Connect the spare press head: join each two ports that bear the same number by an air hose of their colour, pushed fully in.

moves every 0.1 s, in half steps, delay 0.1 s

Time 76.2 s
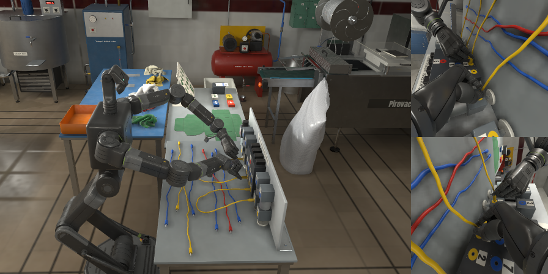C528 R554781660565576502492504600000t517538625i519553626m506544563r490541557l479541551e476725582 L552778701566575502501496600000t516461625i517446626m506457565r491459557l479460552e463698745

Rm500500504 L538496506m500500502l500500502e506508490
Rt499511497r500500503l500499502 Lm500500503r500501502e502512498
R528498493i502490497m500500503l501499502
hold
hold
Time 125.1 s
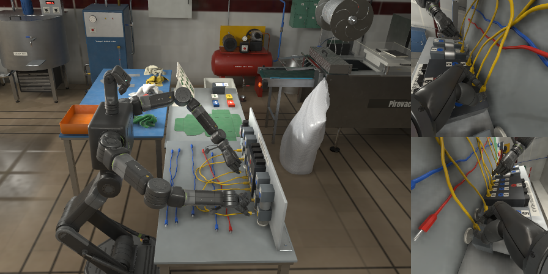C528 R556777581563578502497500600003t515534624i516558626m506545563r490543556l478542551e457718538 L553781673563578503496500600002t517465625i516441626m506455562r490457555l478458551e471693726

hold
hold
hold
hold
hold
R504498502500502498500 L506498502500510496500t500483494i503518493
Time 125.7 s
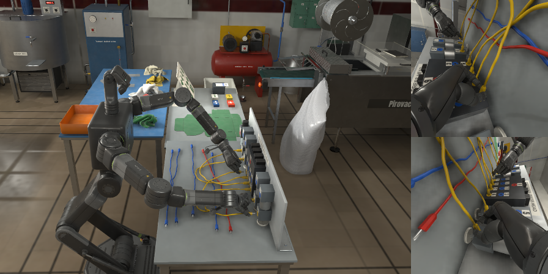C528 R556778581563578502497500600003t515534624i516558626m506545563r490543556l478542551e457719538 L553781673563578503496500600002t517465625i516441626m507455563r490457555l478458551e471694726

R510500504500504498500 L512500503500520492500e504526498
R512500505 L514500503e502524498
R512498505t502517495 L512500503500506498500e504518492
R510496504 L510498502e504512490
R510496500 L510498502500502498500e502512492
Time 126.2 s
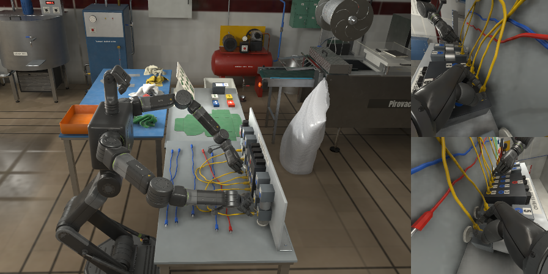C528 R559778581563577501498500600003t515534624i516558626m506545563r490543556l478542551e458719540 L556782673565576497505499600002t516465625i516441626m507455563r490457555l478458551e472697726

R512496501500498498500 L514496505500504498500e502516492
R514496501500496498500 L516496505t499483494e505516488
R516498501500496498500t501520493i504480492 L518498507500502500500t499480493i504521492e505516488
R518498499t500523491i504477490 L520500507500502498500t499477491i505524490e503514488
R512500501500498500500t500526489i503474488 L514500505t499474489i505527487e504514492
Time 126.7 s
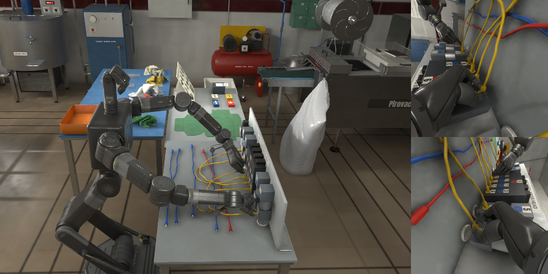C528 R562778581564577503496500600003t517534625i520558626m506545563r490543556l478542551e461720543 L559781674565576495508499600002t518465625i517441626m507455563r490457555l478458551e472700724

Rt501529487i501471485 Lt499471487i505530485e500504496
Rt502531485i505468483 Lt500468485i507533483
R508498500t502532484i506467482 Lt499467484i507534482
hold
R506498500t500517494i503482493 L506498504t499483494i503518493
R500498502t500500501i499500500 L502500502500500500500t500501500i500501500e500506504
